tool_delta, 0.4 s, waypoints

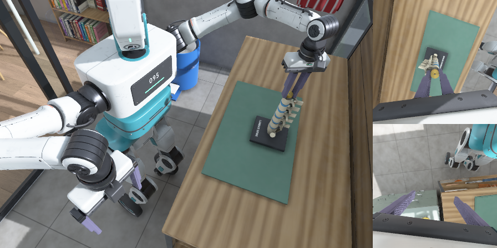R -160 609 209, 0 100 0, 60 0 80, 128. L 389 624 628, 0 100 0, -100 0 -6, 25. Base. Camera 889, 2 79 61, 100 -2 0

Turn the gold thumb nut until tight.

R500500500 L500500500500500581490 B500500500
